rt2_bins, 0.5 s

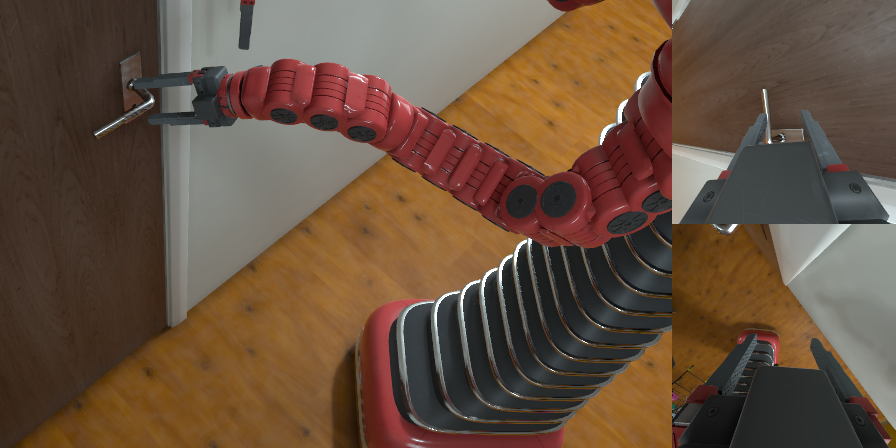R 646 -231 1112, 0 0 -100, 0 -100 0, 80. L 785 -51 1099, 86 -24 -45, 35 -36 86, 50. Camera 685 772 2009, -16 -55 -82, -99 4 17

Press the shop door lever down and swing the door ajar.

0 128 128 94 128 128 128 0 128 128 95 128 128 128 96
